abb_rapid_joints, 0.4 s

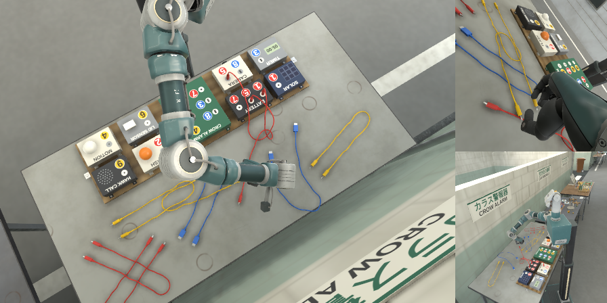R joints 66 58 -100 81 -88 93 20, 391 -372 88, 1 -4 -100, -100 -8 -1, 11, tips 17 28 106, 18 66 108, 7 44 74, -10 40 66, -21 39 60. Torso joints 872. Base. Camera 404 -545 1187, -10 22 -97, 91 42 0
MoveAbsJ [65.9,57.9,-100.0,81.1,-88.1,93.0,20.4], vmax, fine, tool0;
g_MoveTo 11.4;
Set_thumb [17.3,28.4,106.4];
Set_index [17.7,65.9,107.8];
Set_middle [6.6,43.9,74.3];
Set_ring [-9.8,40.1,65.9];
Set_little [-21.5,39.0,59.6];
Set_torso [871.8];
Set_base [0.0,0.0,0.0];

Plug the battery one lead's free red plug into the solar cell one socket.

MoveAbsJ [61.3,45.9,-108.1,69.9,-105.9,91.4,32.2], vmax, fine, tool0;
Set_thumb [17.6,28.6,106.3];
Set_index [17.5,66.2,107.9];
Set_middle [6.6,43.9,74.5];
Set_ring [-9.9,40.2,65.9];
Set_little [-20.9,39.1,59.1];
Set_base [0.1,0.0,0.0];
